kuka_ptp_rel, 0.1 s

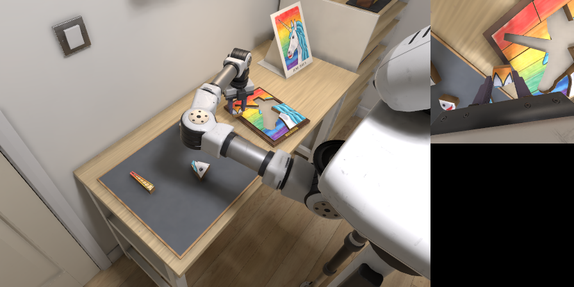R joints -20 95 90 94 84 90 -44, 718 -249 70, -1 0 -100, -50 -86 0, 43. Torso joints 531. Base. Camera 188 458 842, 45 -49 -74, -74 -67 0

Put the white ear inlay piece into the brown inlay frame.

PTP_REL {A1 4.18, A2 -0.03, A3 0.54, A4 -3.60, A5 -0.20, A6 -0.10, A7 -5.98}
GRIP(32.7)
